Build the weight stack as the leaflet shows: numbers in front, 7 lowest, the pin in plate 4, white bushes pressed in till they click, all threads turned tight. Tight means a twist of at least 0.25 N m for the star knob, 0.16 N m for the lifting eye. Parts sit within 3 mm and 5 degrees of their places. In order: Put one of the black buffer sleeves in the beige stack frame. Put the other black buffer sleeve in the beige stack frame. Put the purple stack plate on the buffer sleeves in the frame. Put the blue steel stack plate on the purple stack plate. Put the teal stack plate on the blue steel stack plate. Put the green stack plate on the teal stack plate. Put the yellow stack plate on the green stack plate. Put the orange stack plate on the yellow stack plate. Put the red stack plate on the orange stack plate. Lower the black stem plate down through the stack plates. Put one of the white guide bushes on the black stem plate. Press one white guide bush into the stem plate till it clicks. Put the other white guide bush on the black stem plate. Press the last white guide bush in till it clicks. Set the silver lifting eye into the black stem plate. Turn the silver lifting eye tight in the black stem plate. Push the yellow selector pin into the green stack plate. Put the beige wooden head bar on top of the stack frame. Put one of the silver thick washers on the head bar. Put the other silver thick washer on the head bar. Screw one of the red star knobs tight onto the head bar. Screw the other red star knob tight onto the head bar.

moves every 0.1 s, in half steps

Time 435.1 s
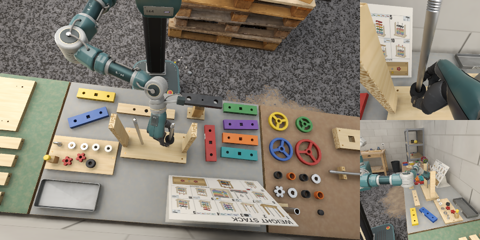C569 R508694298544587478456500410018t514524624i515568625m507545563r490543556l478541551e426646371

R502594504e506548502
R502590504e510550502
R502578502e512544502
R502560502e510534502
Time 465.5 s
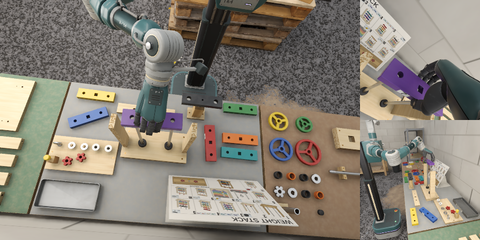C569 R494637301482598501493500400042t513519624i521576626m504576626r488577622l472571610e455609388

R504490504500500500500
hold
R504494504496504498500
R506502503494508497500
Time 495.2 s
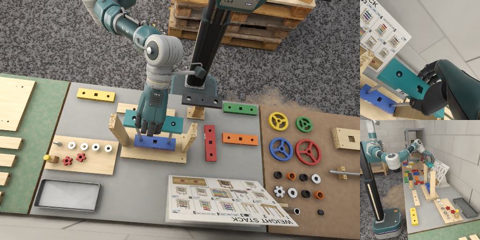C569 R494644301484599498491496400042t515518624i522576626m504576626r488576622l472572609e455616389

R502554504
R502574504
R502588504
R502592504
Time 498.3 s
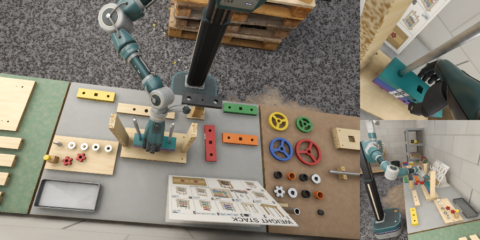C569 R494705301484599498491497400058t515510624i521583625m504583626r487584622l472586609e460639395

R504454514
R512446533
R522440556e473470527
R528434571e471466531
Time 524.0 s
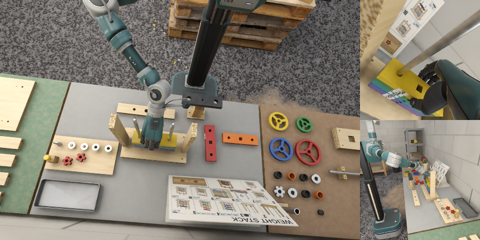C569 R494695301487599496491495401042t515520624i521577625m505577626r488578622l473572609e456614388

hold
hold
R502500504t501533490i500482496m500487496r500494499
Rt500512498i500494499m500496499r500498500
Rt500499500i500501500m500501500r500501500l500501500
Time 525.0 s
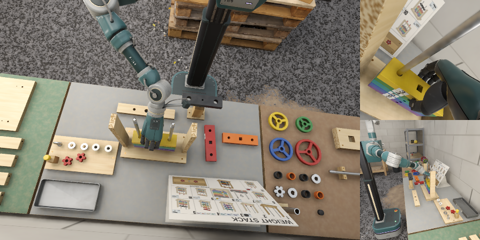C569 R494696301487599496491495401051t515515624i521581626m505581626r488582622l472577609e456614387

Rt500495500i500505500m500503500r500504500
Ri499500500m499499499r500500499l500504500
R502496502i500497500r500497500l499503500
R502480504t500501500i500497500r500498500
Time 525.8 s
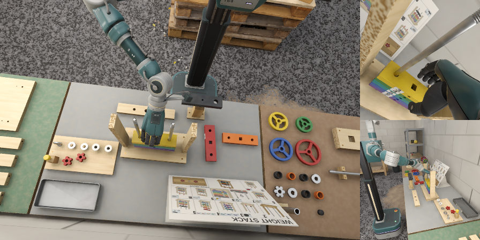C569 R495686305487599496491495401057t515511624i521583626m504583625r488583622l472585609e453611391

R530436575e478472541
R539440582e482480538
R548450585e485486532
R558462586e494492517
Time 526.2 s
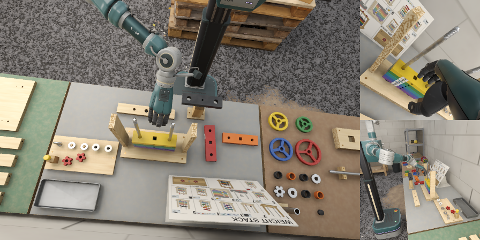C569 R503674322487599495491494401057t515511624i521583626m504583625r488583622l472585609e449606399

R567470581502500502500
R583482563504500502500
R599494543
R609504520e556518401
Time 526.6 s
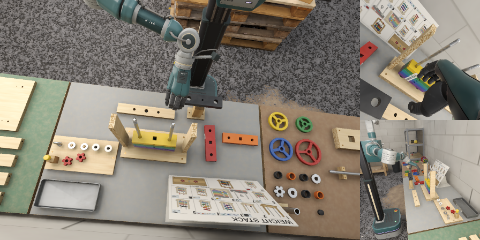C569 R516670334487599496491495401057t515511624i521583626m504583625r488583622l472585609e452607392

R611510504e569518394
R612512496e585520394
R610514494e590526406
R610516492e597530417
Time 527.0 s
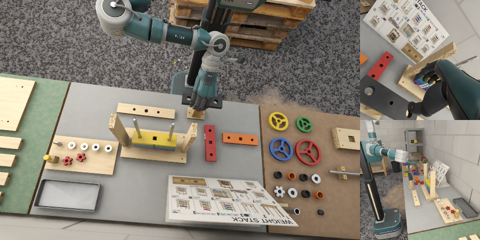C569 R542672334487599497491496401057t515511624i521583626m504583625r488583622l472585609e470612369

R607522488502500502500e601528427
R605530484e602530438
R602538479e597536453
R596548473e593538466
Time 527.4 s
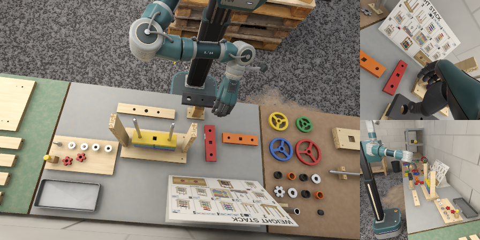C569 R562677331486599498491497400057t515511624i521583626m504583625r488583622l472585609e492619356

R589554468500500502500e590536474
R582562463502500502500e585536483
R576566459e579536489
R570570456500498500500e576536496
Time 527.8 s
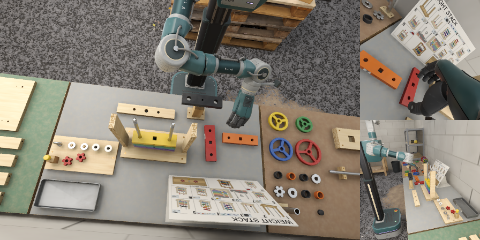C569 R580690324484599500490498400057t515511624i521583626m504583625r488583622l472585609e511626351

R565574455500498502500e577538502
R565576453
R561576455500500500500e575560522
R548574464e560574534
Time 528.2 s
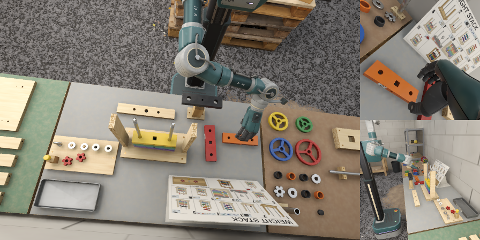C569 R596708313483599501491500400057t515511624i521583626m504583625r488583622l472585609e528636353

R532570476500500500500e545572539
R515558486e528558537
R503544494e513544531
R498524498e504526518
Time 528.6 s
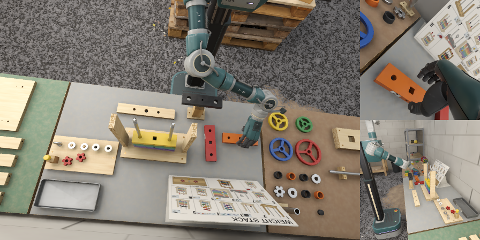C569 R600720309482598502491501400057t515511624i521583626m504583625r488583622l472585609e535648361

hold
hold
hold
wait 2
R498500500
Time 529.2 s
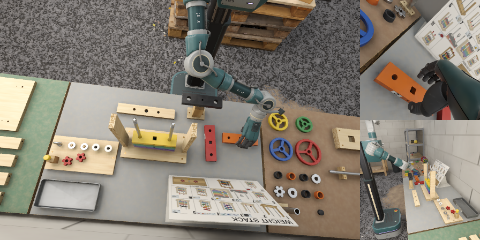C569 R600722309483598502491500400057t515511624i521583626m504583625r488583622l472585609e535649361

hold
hold
hold
R500514502e503514512
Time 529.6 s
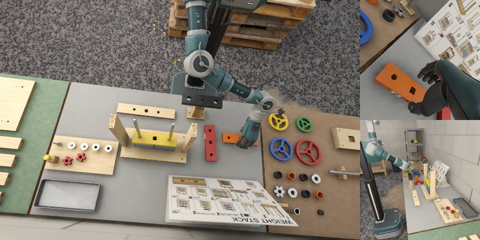C569 R599722309483598501491500400057t515511624i521583626m504583625r488583622l472585609e535649361

R500528502500498500500e508526521
R500536504e512524521
R502530502e511514513
R500518502500500500500
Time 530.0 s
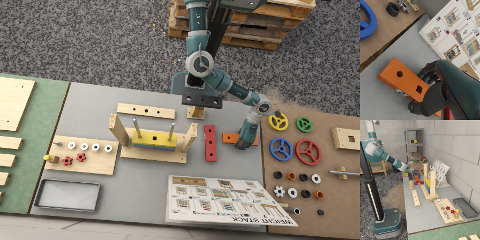C569 R599729309483598502492500400057t515511624i521583626m504583625r488583622l472585609e537654365

hold
R500500502
Rt500503500i500498500m500497500r500497500l500496500
Rt500508500i500492500m500492500r500492500l500490500
Rt500512500i500488500m500488500r500488500l500487500
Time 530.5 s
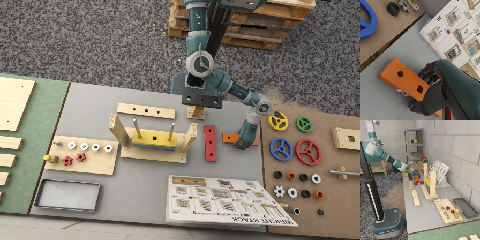C569 R599729309483598502492500400048t515515625i521579626m504578625r488578622l472578609e537654365

Rt500511500i500488500m500489500r500489500l500494500
R500500502t500507499i500498499m500499499r500498499
Rt502525494i500491498m501496498r500496499l500502500
Rt504541486i499483496m501491497r500494498
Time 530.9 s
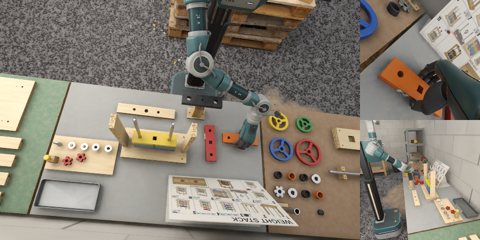C569 R599729309483598502492500400044t515518624i521577625m504577625r487576622l472575609e537654365

Rt504543484i499479495m501488497
Rt504544483i499475494m500484496l500499500
Rl500497500
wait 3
R500480502
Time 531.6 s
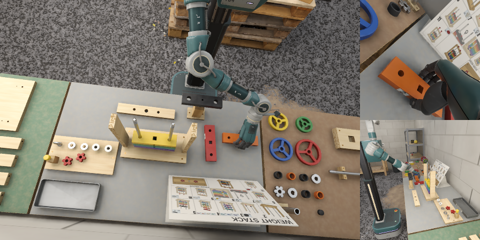C569 R599729309483598501493500400042t515519624i520576625m504576625r487576622l472572609e537654365

R498460502
R496438500
R488426503
R468410505
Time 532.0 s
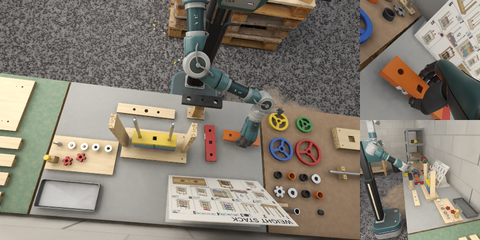C569 R598720309483598502492501400042t518520624i520577626m503576626r487575622l472572609e532652363

R446406506e431468477
R432404505t499542483i500474493r501494499e421464478
R428406508e420464485
R428404508e420462491
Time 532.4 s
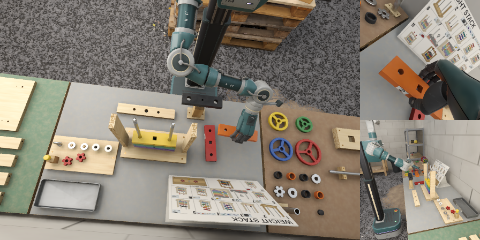C569 R587704311483599502492500400042t518520624i520577626m503576626r487575622l472572609e516646360

R428402508e423458494
R428402506e427458498
R428404506e430456500
R428404506t498542483m501484495e430454504
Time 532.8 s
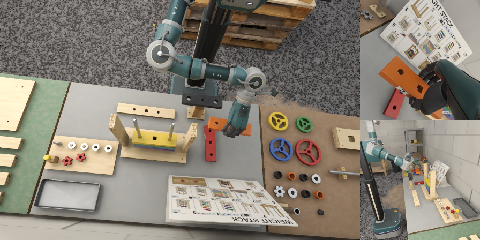C569 R570683312483599502492500400042t518520624i520577626m503576626r487576622l472572609e500638359

R430404508e432452507
R430404508e435452511
R430404508e437450513
R430404506e439452517
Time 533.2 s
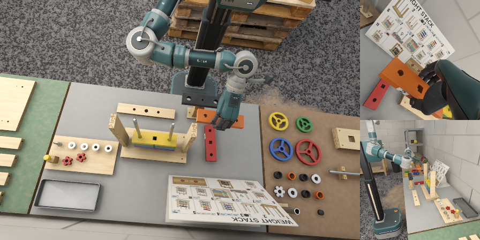C569 R554665313483599502492500400042t516520624i520577626m504577626r487576622l472572609e486628362

R430404506e442452520
R426410502e441450527
R421416499e441454533
R415424491e440462541
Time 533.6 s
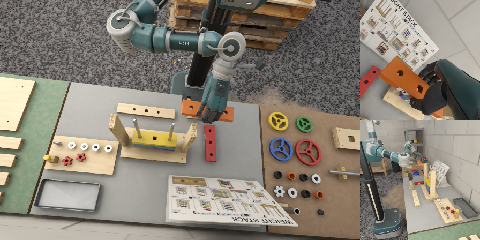C569 R538647314484599502492501400042t516520624i520577626m504577626r487576622l472572609e474619368

R410434484e441468547
R405446476e443472551
R402456471e451478550
R400464467e455478549
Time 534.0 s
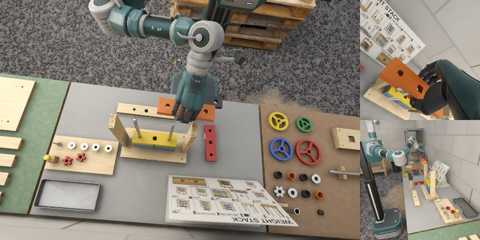C569 R517637309484599502492501400042t516520624i520577626m504577626r487576622l472572609e462613378

R402470465498500500500
R412476467
R429482474
R458502485
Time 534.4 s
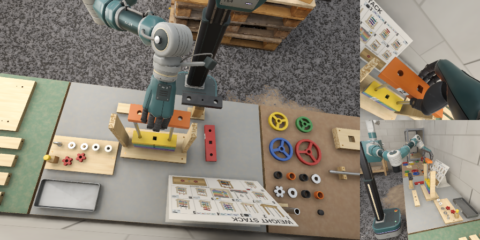C569 R497634302484599502492501400042t515520624i520577626m504577626r487577622l472572609e456611386

R483512494
R498510500
hold
hold
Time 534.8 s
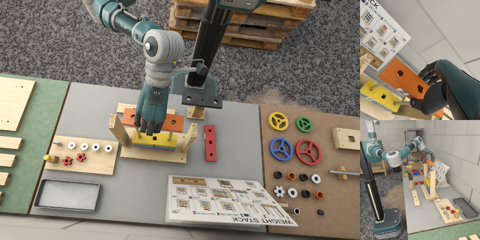C569 R494637301484599502492500400042t515520624i520577626m504577626r487577622l472572609e456612387

hold
hold
R504490504
R507488505
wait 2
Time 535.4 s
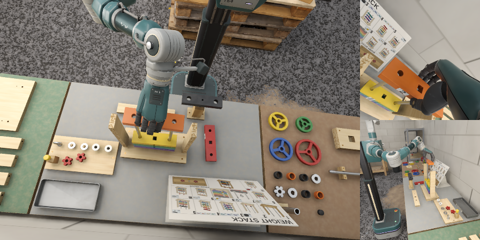C569 R495637301484599502492500400042t515520624i520577626m504577626r487577622l472572609e456612387

Rm501483494
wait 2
R502498504496498496500
R500504504491498495500
R499510506
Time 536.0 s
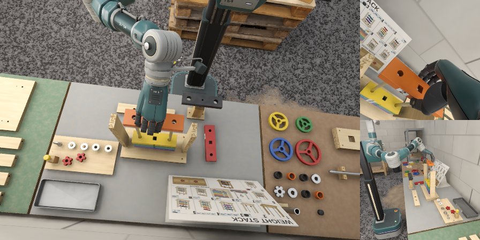C569 R495639301486599498493497400042t515519624i521577626m504577626r487577622l472572609e455613389

R500514504498500498500
R504522502
R504532502
R504552504
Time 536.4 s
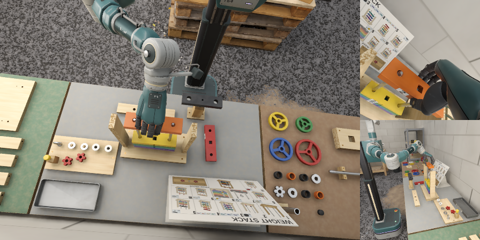C569 R494645301487599498493497400042t515519624i521577626m504577626r487577622l472572609e454615391

R503572506e496520517
R502586504e498526516
R502590502e501530512
R504592504e505534510
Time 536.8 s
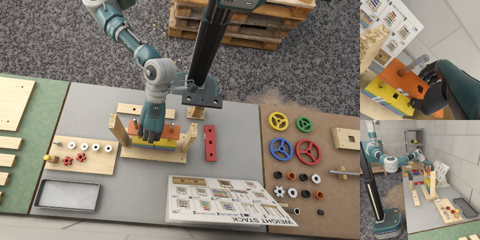C569 R494664301486599498493497400042t515519624i520577626m504577626r487577622l472572609e454621394

R504588504e507532507
R504582504e507530505
R504572504e508528503
R502550504e506520501
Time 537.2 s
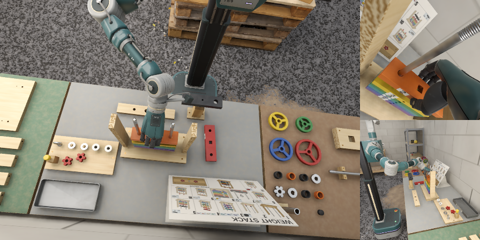C569 R494684301486599498493497400042t515519624i520577626m504577626r487577622l472572609e456628395

R502528504e504512502
R502516504e504508500
R504510502e504506498
Re502502498
